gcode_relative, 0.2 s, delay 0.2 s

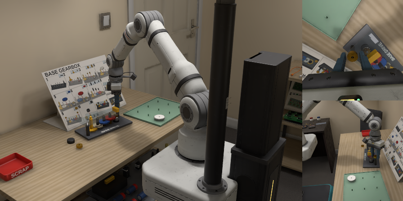R 652 -215 847, -1 0 -100, -66 75 0, 35. Base. Camera -466 941 1511, 57 -73 -37, -79 -61 0

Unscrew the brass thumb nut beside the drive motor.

G91 G1 X0.1 Y0.4 Z0.0 A-0.1 B0.0 C-5.0 S0.1
